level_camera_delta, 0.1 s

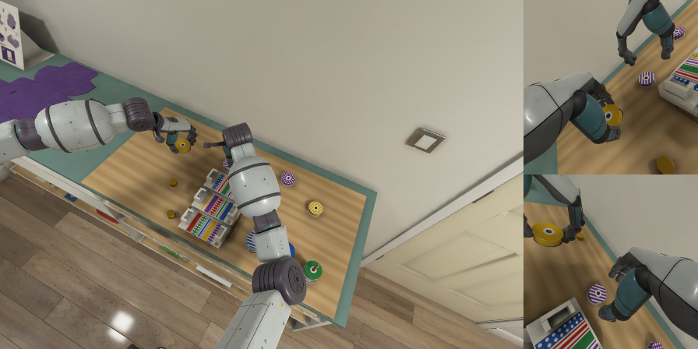R -46 816 654, 0 100 -2, -9 2 100, 73, tips 21 11 153, 30 105 155, 5 104 154. L -240 812 682, 0 100 0, -67 0 -74, 51, tips 21 -23 153, 30 -94 155, 6 -95 155. Base. Camera 944, 9 82 57, 99 -10 0

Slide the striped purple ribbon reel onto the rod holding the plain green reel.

R496548517502500500501t500500500i500500500m500499500 L500499500500500500485t500489498i499506499m500504499 B500500500
